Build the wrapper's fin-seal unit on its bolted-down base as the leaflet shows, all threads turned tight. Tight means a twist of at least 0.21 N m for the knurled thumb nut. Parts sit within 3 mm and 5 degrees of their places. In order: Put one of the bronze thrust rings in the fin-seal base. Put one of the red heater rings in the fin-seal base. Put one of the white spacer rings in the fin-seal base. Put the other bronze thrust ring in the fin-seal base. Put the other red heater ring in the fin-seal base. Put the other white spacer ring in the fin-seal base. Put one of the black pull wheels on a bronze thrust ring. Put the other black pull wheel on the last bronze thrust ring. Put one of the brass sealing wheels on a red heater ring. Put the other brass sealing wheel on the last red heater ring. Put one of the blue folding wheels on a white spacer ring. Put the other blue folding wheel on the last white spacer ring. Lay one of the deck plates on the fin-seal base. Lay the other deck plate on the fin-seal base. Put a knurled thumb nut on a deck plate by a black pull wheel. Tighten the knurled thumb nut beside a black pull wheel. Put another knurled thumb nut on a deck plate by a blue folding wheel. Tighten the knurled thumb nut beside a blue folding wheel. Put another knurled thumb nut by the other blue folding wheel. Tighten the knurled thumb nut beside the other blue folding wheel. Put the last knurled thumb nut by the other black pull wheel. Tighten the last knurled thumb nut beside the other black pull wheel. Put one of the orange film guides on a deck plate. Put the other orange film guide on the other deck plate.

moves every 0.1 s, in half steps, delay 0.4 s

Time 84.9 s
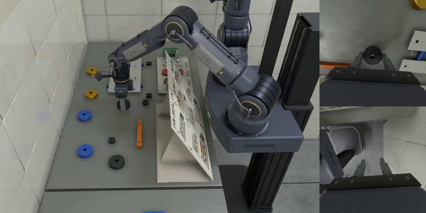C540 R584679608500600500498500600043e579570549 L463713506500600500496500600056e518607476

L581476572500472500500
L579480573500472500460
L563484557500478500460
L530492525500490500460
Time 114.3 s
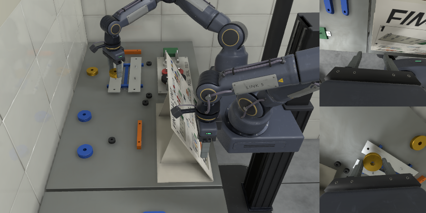C540 R454700544499600500437499578056e514620590 L534679414500600500497500600064e604589398

R595486542500490498500e585458526
R597488544500490500500e590458520
R597490544500490500500e594454512
R595498542500490500500e590456502
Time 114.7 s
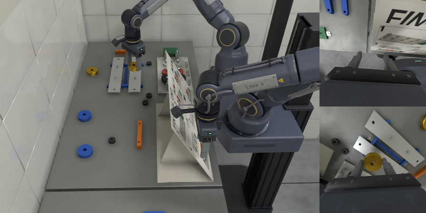C540 R475697554499600500432499573056e531610602 L534679414500600500497500600064e604589398

R589508540500490498500e582462494
R567524529500492498500 L502500500
R542538519500494500500
R522544510
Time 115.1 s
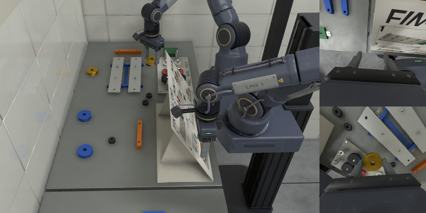C540 R493695562499600500427500568056e550600606 L534679414500600500497500600064e604589398

R508538502
R500520498
hold
R502496500
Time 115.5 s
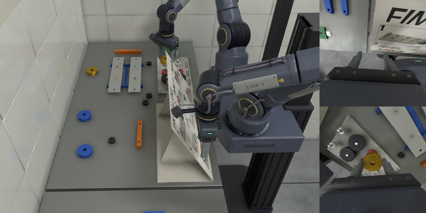C540 R510701570500600500422500563056e562596606 L534679414500600500497500600064e604589398

hold
hold
R502502500500498500500
R502506500
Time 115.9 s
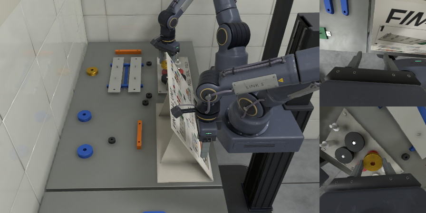C540 R510706570500600500422500563056e559599608 L534679414500600500497500600064e604589398

R502508498500498500500
R500508498
R500508498
R502508500
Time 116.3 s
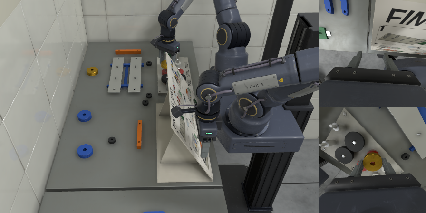C540 R510707571500600500422500562056e559599608 L534679414500600500497500600064e604589398

R504508500
R502508500
R502508500
R502508500
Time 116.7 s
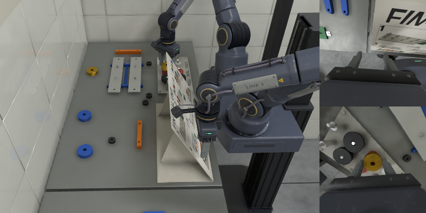C540 R510709570500600500421500562056e557601609 L534679414500600500497500600064e604589398

R502508500
R502508500e494514508
R502506500
hold
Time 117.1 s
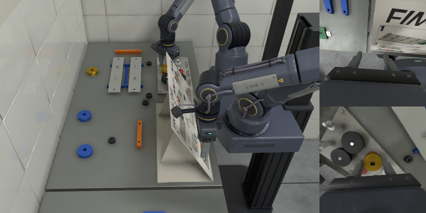C540 R510711570500600500421500562056e556602610 L534679414500600500497500600064e604589398

R502496500
hold
hold
hold
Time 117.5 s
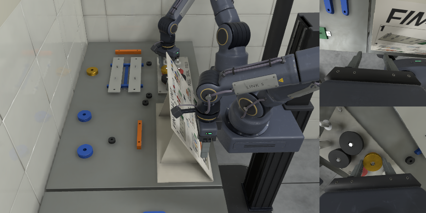C540 R510713570500600500421500562056e554605612 L534679414500600500497500600064e604589398

hold
hold
R502500500500500500510
R502500500500500500508
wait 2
R502492500
R502470500
R500448500
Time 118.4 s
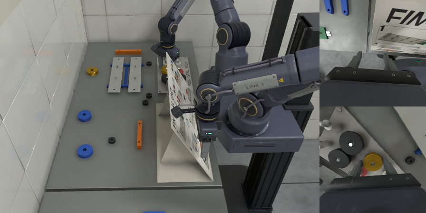C540 R510713570500600500421500562066e554605612 L534679414500600500497500600064e604589398

R496432500500504500500
R480434500498510502500
R442452503498518502500e494498496
R412476508496524502500e456530515
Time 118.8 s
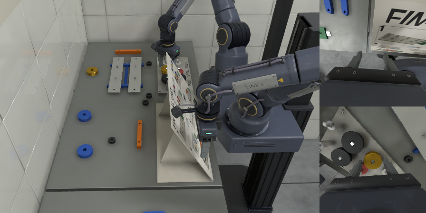C540 R510709570500600500421500562064e556603610 L534679414500600500497500600064e604589398

R396496508496528504500e436544519
R394508508496530504500e430548513
R396514508498528504500e428550505
R398516506498528506500e430546499
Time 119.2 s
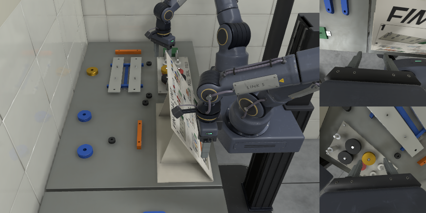C540 R502697571498600499428500569064e560596606 L534679414500600500497500600064e604589398

R398516506498528506500e432546493
R398516508498528506500e434546487
R398516508498528508500e436546483
R394516508498528508500e436546477
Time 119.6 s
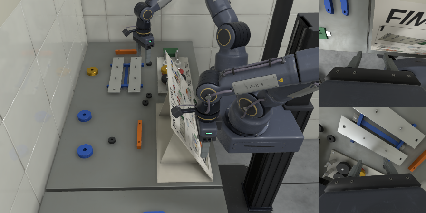C540 R479699572496600497444500583064e546607609 L534679414500600500497500600064e604589398

R396516510500528506500e435548471
R396516510500528506500e435550463
R400514508500528508500e439550459
R406514508500526508500
